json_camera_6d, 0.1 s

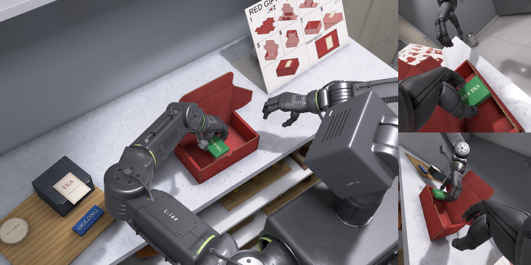R 219 -37 1333, -37 49 79, -89 -42 -15, 48, tips 12 9 105, 17 70 106, 4 70 105, -11 71 102, -23 72 92. L 44 29 1336, -1 62 78, -80 46 -37, 46, tips 13 -8 105, 18 -66 105, 3 -66 105, -11 -66 102, -23 -63 92. Base. Camera 2021, 1 -61 -79
{"right": {"position": [0.219, -0.037, 1.333], "rotation": [-0.255, 0.761, -0.597, -0.894, -0.420, -0.153], "gripper": 0.048, "thumb": [0.012, 0.009, 0.105], "index": [0.017, 0.070, 0.106], "middle": [0.004, 0.070, 0.105], "ring": [-0.011, 0.071, 0.102], "little": [-0.023, 0.072, 0.092]}, "left": {"position": [0.044, 0.029, 1.336], "rotation": [0.596, 0.632, -0.495, -0.803, 0.465, -0.373], "gripper": 0.046, "thumb": [0.013, -0.008, 0.105], "index": [0.018, -0.066, 0.105], "middle": [0.003, -0.066, 0.105], "ring": [-0.011, -0.066, 0.102], "little": [-0.023, -0.063, 0.092]}, "base": [0.000, 0.000, 0.000]}

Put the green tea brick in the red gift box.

{"right": {"position": [0.219, -0.036, 1.333], "rotation": [-0.255, 0.761, -0.597, -0.894, -0.420, -0.154], "gripper": 0.048, "thumb": [0.012, 0.009, 0.104], "index": [0.017, 0.071, 0.106], "middle": [0.004, 0.070, 0.105], "ring": [-0.011, 0.070, 0.102], "little": [-0.023, 0.072, 0.092]}, "left": {"position": [0.077, 0.011, 1.381], "rotation": [0.582, 0.645, -0.495, -0.813, 0.454, -0.364], "gripper": 0.031, "thumb": [0.012, -0.021, 0.104], "index": [0.017, -0.059, 0.104], "middle": [0.003, -0.062, 0.105], "ring": [-0.011, -0.064, 0.101], "little": [-0.023, -0.063, 0.092]}, "base": [0.000, 0.000, 0.000]}
